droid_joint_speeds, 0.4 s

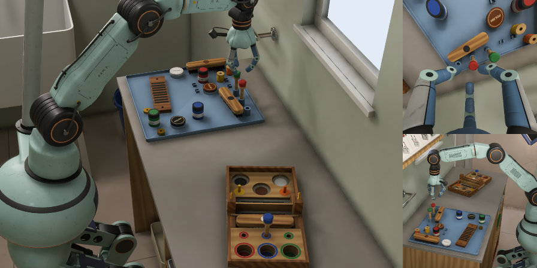R joints -16 31 60 -3 79 -18, 567 151 160, 0 -1 -100, 83 55 0, 37, tips 0 -26 146, 23 13 146, -23 13 146. Torso joints 162. Base. Camera -55 -1416 1189, 24 75 -61, 95 -30 0

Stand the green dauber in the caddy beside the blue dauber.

[-0.20, 0.31, -0.39, -0.04, 0.09, 0.20, 0.74, 0.000, 0.000, 0.000, 0.000, 0.000, 0.000, 0.000, 0.000, 0.000, 0.000, 0.000, 0.000, 0.000]
